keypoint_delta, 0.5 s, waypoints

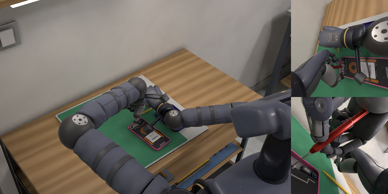R 12 961 1091, -26 64 73, -52 -72 45, 0, tips 35 65 102, 21 42 64, 5 40 64, -10 38 59, -22 38 55. L -10 953 945, -14 97 -20, -15 -22 -96, 0, tips 17 -36 106, 19 -57 108, 6 -45 63, -10 -43 56, -22 -42 51. Base. Camera 1796, 2 66 75, 100 -2 0

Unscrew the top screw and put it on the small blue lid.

R500500500t500500500i500500501m500500500r500500500l500500500 L510495493478501526489499513t501493496i501504498m500500500r501501501l501501501 B500500500
